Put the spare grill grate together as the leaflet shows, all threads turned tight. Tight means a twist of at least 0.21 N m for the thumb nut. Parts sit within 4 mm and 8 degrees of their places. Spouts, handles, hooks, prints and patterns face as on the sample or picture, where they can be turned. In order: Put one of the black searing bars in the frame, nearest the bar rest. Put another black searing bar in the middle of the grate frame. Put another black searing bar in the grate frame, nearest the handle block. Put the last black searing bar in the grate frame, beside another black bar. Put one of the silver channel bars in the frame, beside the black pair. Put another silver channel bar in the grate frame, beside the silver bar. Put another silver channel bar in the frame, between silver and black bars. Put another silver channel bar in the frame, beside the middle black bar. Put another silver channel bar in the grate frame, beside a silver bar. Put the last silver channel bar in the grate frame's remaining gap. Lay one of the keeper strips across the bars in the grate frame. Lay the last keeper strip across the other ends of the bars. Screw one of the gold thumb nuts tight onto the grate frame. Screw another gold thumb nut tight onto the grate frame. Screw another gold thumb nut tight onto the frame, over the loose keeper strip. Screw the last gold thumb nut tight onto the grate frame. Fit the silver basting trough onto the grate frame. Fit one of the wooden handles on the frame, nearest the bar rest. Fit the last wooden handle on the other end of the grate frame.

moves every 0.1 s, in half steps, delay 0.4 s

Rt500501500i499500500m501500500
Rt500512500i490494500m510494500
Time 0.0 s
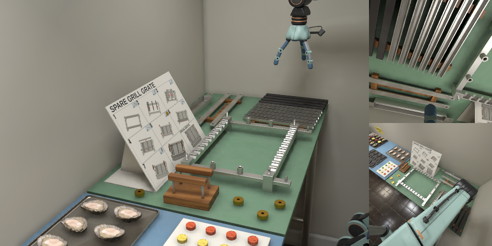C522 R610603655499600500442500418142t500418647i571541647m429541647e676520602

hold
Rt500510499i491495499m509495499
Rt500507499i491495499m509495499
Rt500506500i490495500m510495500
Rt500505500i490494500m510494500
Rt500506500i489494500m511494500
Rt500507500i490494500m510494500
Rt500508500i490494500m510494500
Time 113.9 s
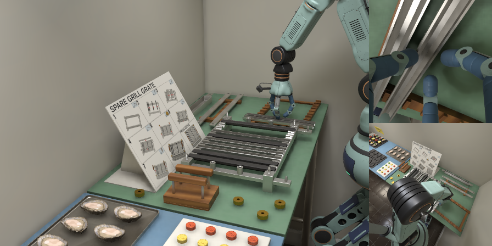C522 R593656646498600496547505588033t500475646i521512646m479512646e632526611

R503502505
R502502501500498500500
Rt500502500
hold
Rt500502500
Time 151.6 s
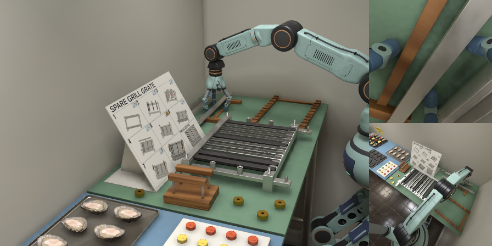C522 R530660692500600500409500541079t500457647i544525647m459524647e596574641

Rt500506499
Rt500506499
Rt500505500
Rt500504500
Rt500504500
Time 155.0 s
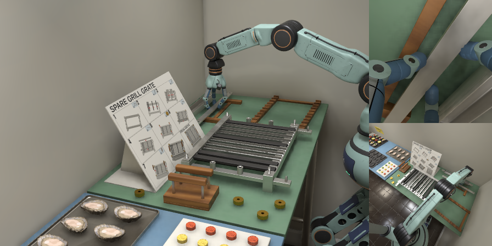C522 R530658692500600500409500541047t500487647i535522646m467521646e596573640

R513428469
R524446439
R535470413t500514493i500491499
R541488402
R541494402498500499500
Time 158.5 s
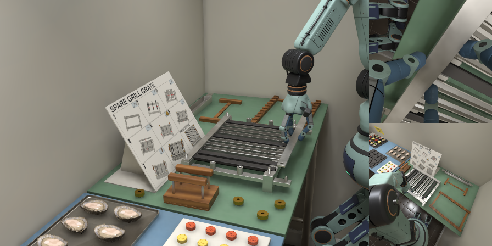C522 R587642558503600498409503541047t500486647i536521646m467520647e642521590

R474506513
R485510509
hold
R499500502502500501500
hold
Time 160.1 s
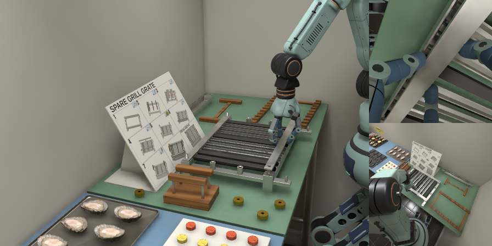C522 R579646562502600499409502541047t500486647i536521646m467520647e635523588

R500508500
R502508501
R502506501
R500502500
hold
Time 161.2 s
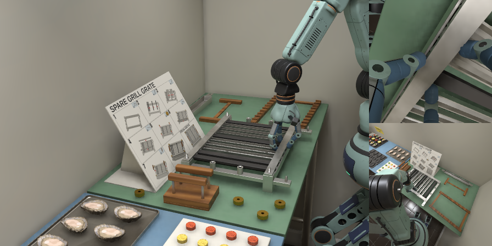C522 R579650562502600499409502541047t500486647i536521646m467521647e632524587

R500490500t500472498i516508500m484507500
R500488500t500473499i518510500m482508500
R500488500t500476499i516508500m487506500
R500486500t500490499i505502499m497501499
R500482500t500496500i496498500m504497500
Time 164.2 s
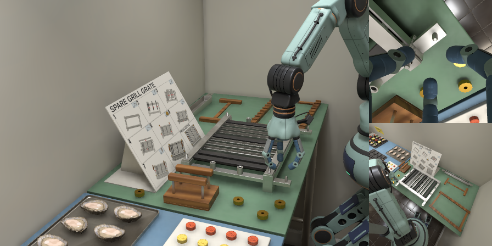C522 R564640507501600501510501400041t500472646i525514647m475514646e618538561

R491550467
R494548479
R498536493
R500520500
hold
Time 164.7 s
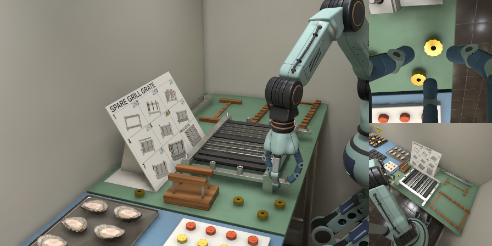C522 R561648494501600500554500416041t500471646i525514647m475514646e612546551

hold
hold
R503512500
R503526500
R503532500
R503532500
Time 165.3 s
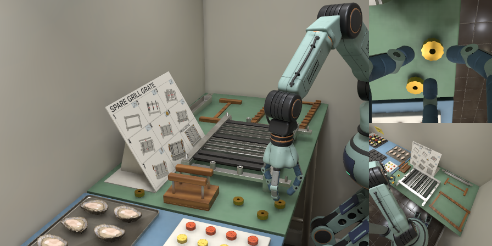C522 R560653493500600500554500416041t500471646i525514647m475514646e611549550

R503530500
R500524500
R500514500
hold
hold
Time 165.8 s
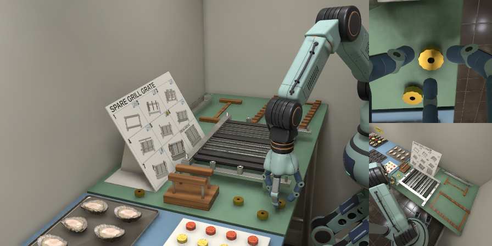C522 R561660493500600500554500416041t500471646i525514647m475514646e609552548

hold
Rt500504500i495497499m504498500
hold
Rt500505500i495497500
Rt500504500i496498500m504498500
Rt500504500i496498500
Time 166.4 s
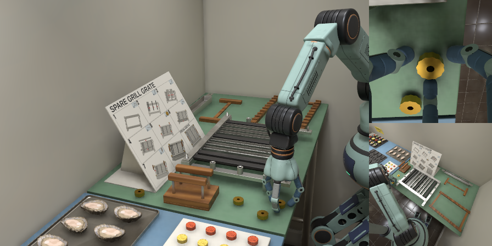C522 R561662493500600500554500416041t500472646i525514647m475514646e609552548

Rt500504500i496498500m503498500
Rt500502500i500499500m504498500
Ri498498499m502499499
Rt500505498i493496497m506497497
Rt500506497i491495495m507496496
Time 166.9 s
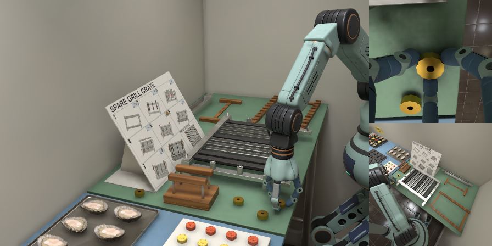C522 R561662493500600500554500416028t500478647i518511647m481511646e609552548

Ri492495496
R500498500
R500490500i493496497
R500478500
R500470500
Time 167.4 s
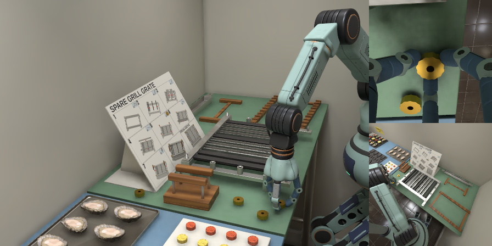C522 R561662493500600500554500416025t500479646i517510646m482510646e609552547

R500460500
R500444500t500506498i492495497m508496497
R499428502500496500500t500507497i491494496m509495496
R497428516500482500500t500508497i490494495m510495496
R495440532500466500500
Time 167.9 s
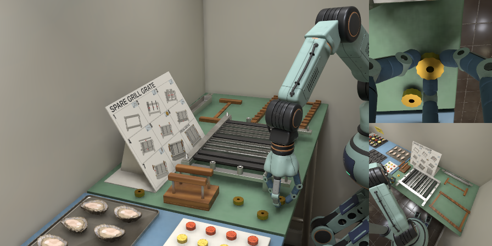C522 R561657493500600500554500416025t500479646i517510646m482510646e611550549

R494462536500444500500
R494478536501424498500
R495490535501424498500
R495496532500432500500
R494498529500440500500
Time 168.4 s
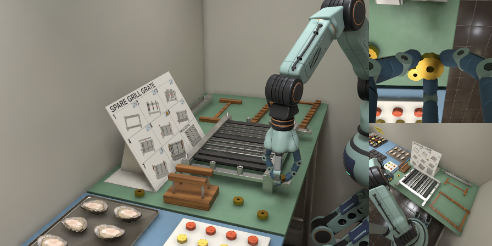C522 R560641498500600499569500427024t500480646i517510646m482510646e615542556

R496500527500442500500
R494502529500432500500
R496502530500424500500
R495502532500428500500
R496504530500440500500
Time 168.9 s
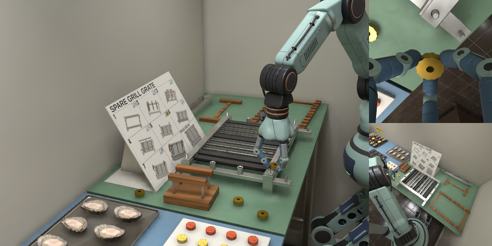C522 R559639506500600500599500484024t500480646i517510646m482510646e616539561

R497510526500466500500
R498512522
R497508513
R499502504
hold
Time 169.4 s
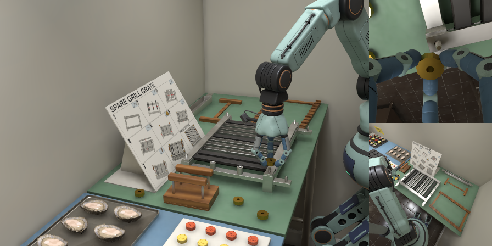C522 R558640515500600500590500543024t500480646i517510646m482510646e616537565

hold
hold
R503502500
R504504498
R503506500
R500508500
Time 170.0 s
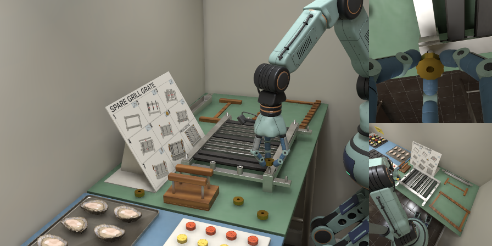C522 R557641517500600500590500544024t500480646i517510646m482510646e616537565

R500508500
R500508500
R500508500
R500508500
R500508500
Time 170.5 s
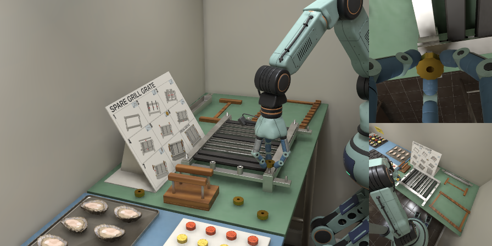C522 R558643517500600500590500544024t500480646i517510646m482510646e615538565

R500510500
R500510500
R500508500
hold
R501506498500498500500
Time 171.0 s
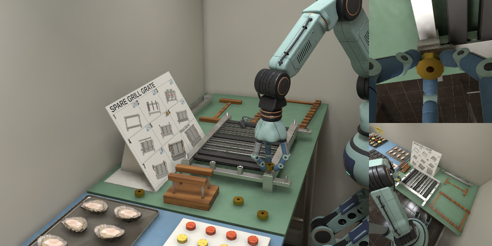C522 R558645517500600500590500544024t500480646i517510646m482510646e615538564

hold
R500500500500500500500i491493496
hold
hold
hold
hold
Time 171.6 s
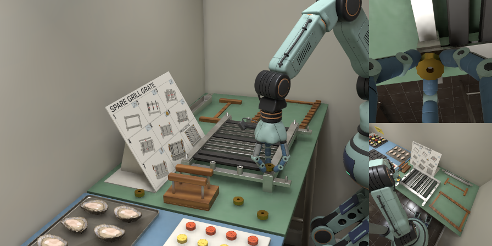C522 R558646517500600500589500545024t500480646i517510646m482510646e615539564

hold
R501502498500546500500
R501502498500592500500t500512495i486490492m514492493
R500502500500610500500t500513494i483491491m515491492
R500502500500610500500
R500500500500610500500
R500500500500610500500i483491491m515490492
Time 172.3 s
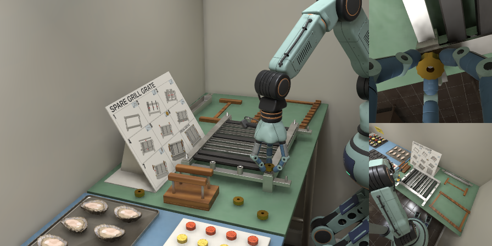C522 R558646517500600500599500513024t500480646i518509646m483511646e615539564

R500502500502612501500
R500502500502612501500
R500500500500612500500
R500500500500608500500
R500502500500610500500
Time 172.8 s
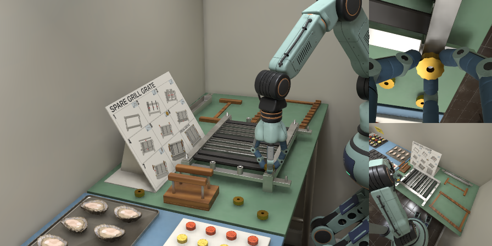C522 R558646517499600500562500421024t500480646i517509646m483510646e615538564

R500502500500610500500
R500500500500610500500
R500500500500610500500
R500502500500610500500
R500502500500612500500
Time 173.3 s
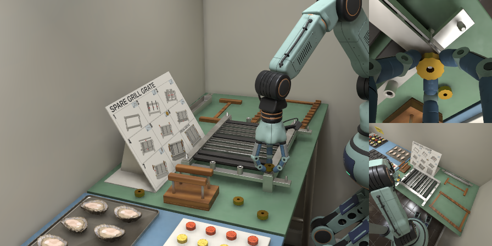C522 R558646517500600500463500407024t500480646i517509646m483510646e614539564

R502500501500610500500
R502500501502608501500
R500502500502612501500
R500502500500612500500
R502500501500612500500
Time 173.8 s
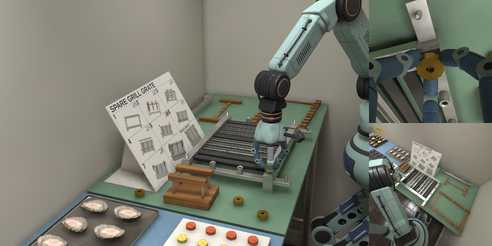C522 R558646517500600500401500484024t500480646i517509646m483510646e614539564

R502500501500610500500
R500502500502610501500i482492491m514489492
R500502500502610501500
R503500500500608500500
R502500501500610500500
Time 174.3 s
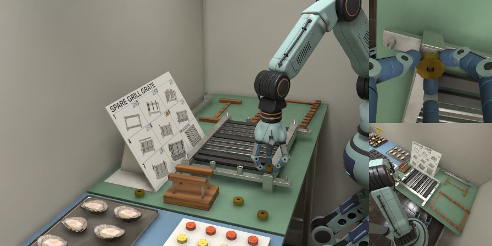C522 R558646517500600500437500578024t500480646i517509646m483510646e614539564

R500502500502610501500
R501502498502602501500
R501500498500564500500
hold
hold
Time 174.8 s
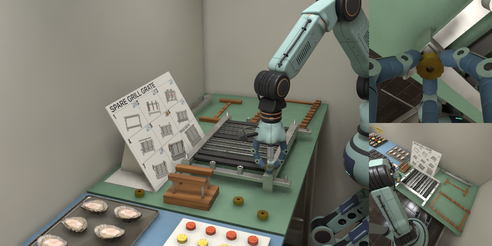C522 R558646517500600500535500594023t500480646i517510646m482509646e614539564

hold
Rt500507497i491495496m508495496
R501502498500492500500t500501500i499500500m501500500
R501502498500452500500t500498500i502501500m498501500
R500502500500410500500t500496500i503502500m497502500
R500502500500390500500
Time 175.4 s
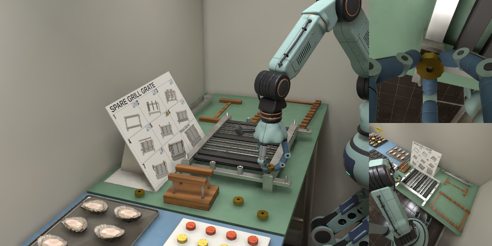C522 R558646517500600500560500580024t500480646i517510646m482509646e614539564

R500500500498390499500
R500498500498390499500i502500500
R500498500500388500500t500499500m499501500
R500500500500390500500i502501500
R500500500498390499500
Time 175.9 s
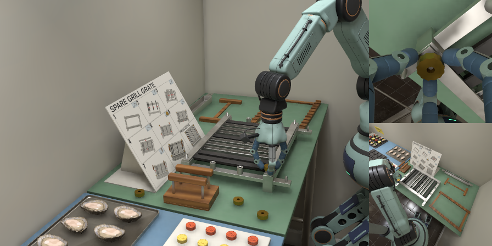C522 R558646517500600500488500599032t500476646i520512646m479511646e614539564

R500500500498390499500
R500500500500386500500
R500500500500388500500t500499500
R500500500500390500500
R500500500500390500500
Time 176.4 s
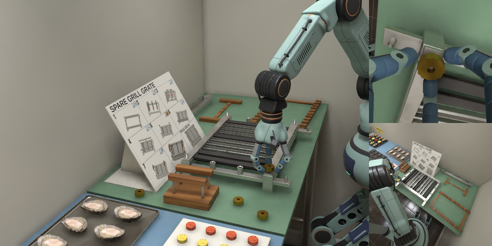C522 R558646517500600500408500540035t500475646i522513646m478512646e614539564

R500500500500390500500
R500500500501390498500
R500500500501390498500
R500502500500390500500
R500500500498388499500
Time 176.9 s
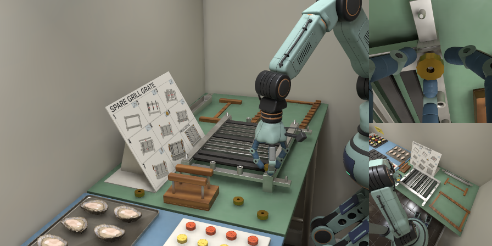C522 R558646517499600500420499440035t500474646i522513646m478512646e615539564

R500500500498390499500
R500500500500390500500
R500500500500390500500
R500500500500390500500
R500500500500388500500
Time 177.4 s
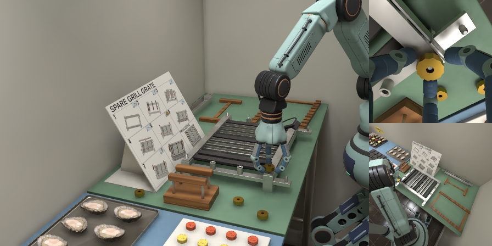C522 R558646517500600500512500401035t500474646i522513646m478512646e614539564

R500500500500388500500
R500500500500388500500
R500500500500388500500
R500500500498390499500
R500500500498394499500
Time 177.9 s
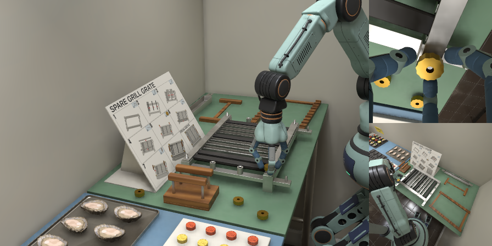C522 R558646517500600500592500460035t500474646i522513646m478512646e614539564

R500500500500436500500
R500500500500476500500
hold
hold
R500498500t500504500i496497500m503498500
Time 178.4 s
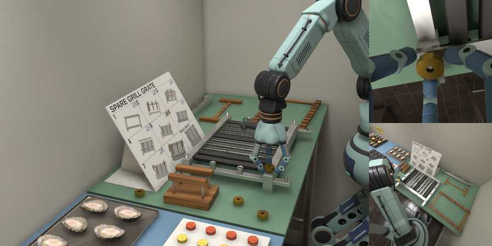C522 R558646517500600500588500547035t500474646i522513646m478512646e614539564

R500498500500502500500
R500498500t500504500i496497500
R500500500500502500500t500504500i496498500m503499500
R500500500i498499500m503499501
R500500500500510500500t500499501i500500499m503498501
R500500500502548501500t500503499i495497498m503498499
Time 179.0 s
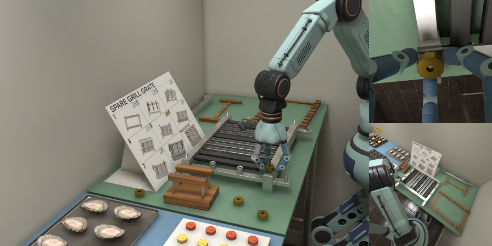C522 R558646517500600500587500548029t500477646i519511647m480511646e614539564

R500500500502588501500t500509496i488493494m509495494
R500500500500608500500t500514494i483491492m514491491
R500500500500610500500t500514493i482491490m516490490
R500500500500612500500i482491491m515490491
R500500500500610500500
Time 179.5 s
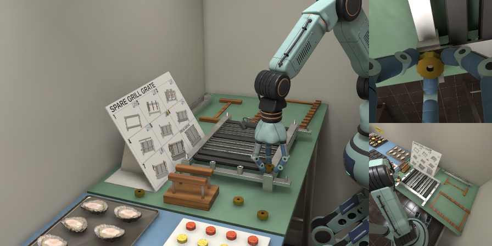C522 R558646517500600500597500525026t500478647i518510646m482511647e615539564

R500498500502610501500t500513494
R500498500502610501500m515490491
R500500500500610500500
R500498500500610500500
R500498500500612500500
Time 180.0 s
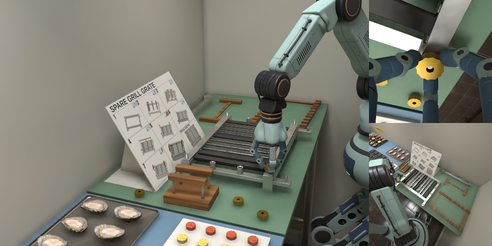C522 R558646517500600500570500429023t500480646i517510646m483510646e614539564

R500500500502612501500
R500498500502610501500
R500498500500612500500
R502500501499612502500
R502498501502610501500
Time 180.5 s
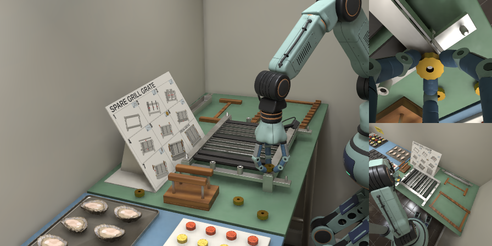C522 R558646517500600500474500403023t500480646i516510646m483510646e614539564

R502498501500612500500
R502500501500612500500
R502498501500610500500
R502500501500610500500
R502500501502610501500i484490491m516489491
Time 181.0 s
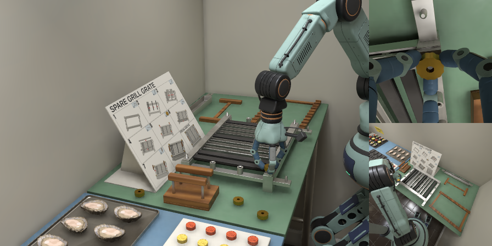C522 R558646517500600500403500475023t500480646i516510646m483510646e614539564

R502498501502612501500
R502500501500612500500
R502500501500612500500
R501498498500610500500
R501498498500610500500
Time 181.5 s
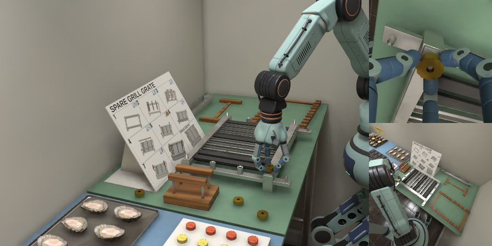C522 R558646517499600500429499570023t500480646i517510646m483510646e615539564

R501500498500610500500
R501500498500604500500
R500498500500564500500
hold
Rt500511495i486492493m512490492
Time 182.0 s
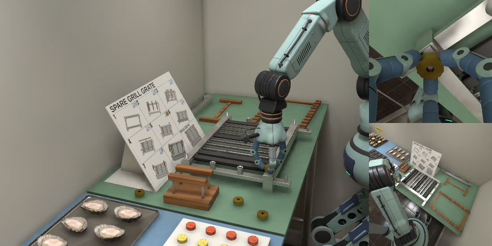C522 R558646517500600500526500597023t500480646i517509646m483510646e614539564

R501498498500500500500t500509496i489494495m510491494
hold
Rt500510496i488493494m511491494
Rt500508496i490494495m509493495
Rt500503499i496498499m503498499
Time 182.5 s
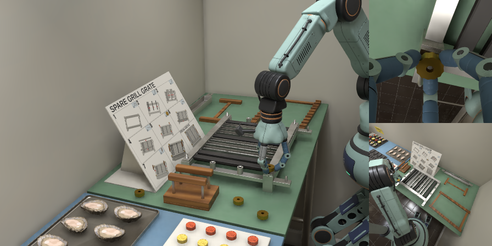C522 R558646517500600500560500580024t500480646i517510646m483510646e614539564

R500500500500492500500t500499500i501501500m499501500
R500500500500456500500t500497500i503502500m497501500
R500500500500418500500t500497500m497501500
R500500500500402500500m498501500
R500500500498398499500i501500500
R500500500498394499500t500499500i502501500m499501500
R500500500500394500500i502501500m499501500
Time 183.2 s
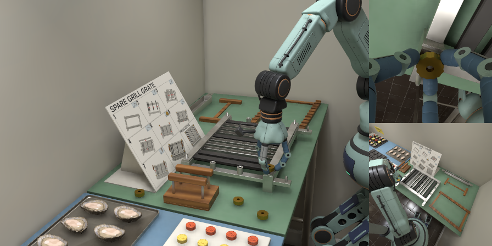C522 R558646517500600500541500591029t500477646i519511647m480511646e615539564

R500500500500396500500t500499500m499501500
R500500500500396500500
R500500500500396500500
R500500500500396500500
R500500500501396498500
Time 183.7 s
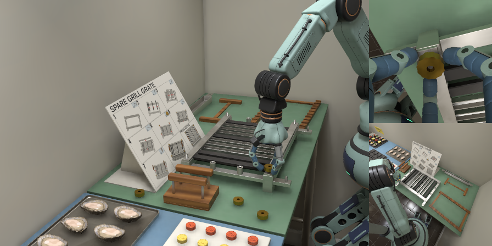C522 R558646517500600500448500585034t500475646i522512647m478512646e615539564

R500500500501396498500
R500500500498398499500
R500500500498394499500
R500500500500396500500
R500500500500398500500
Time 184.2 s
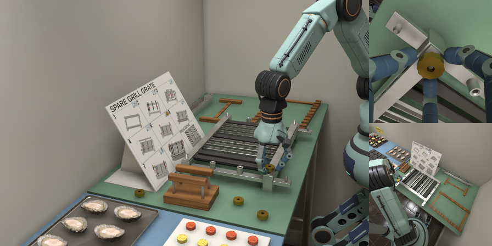C522 R558646517500600500400500505035t500474646i522513647m478512646e614539564

R500500500500396500500
R500500500500394500500
R500500500500396500500
R500500500500398500500
R500500500500398500500
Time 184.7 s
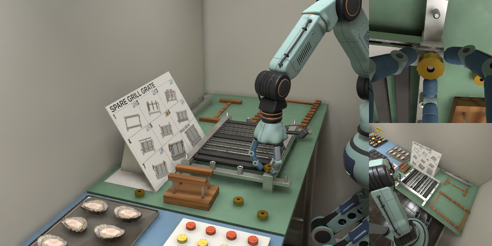C522 R558646517500600500440500420035t500474646i522513647m478512646e614539564

R500500500501398498500
R500500500501396498500
R500500500498398499500
R500500500498396499500
R500500500500396500500
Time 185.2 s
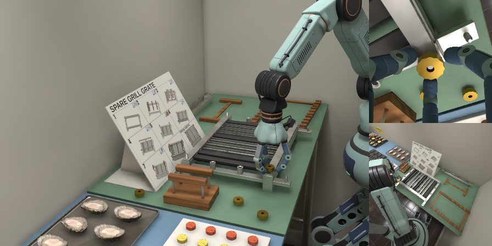C522 R558646517500600500534500406035t500474646i522513647m478512646e614539564

R500500500500396500500
R500500500500398500500
R500500500500398500500
R500500500498404499500
R500500500498440499500
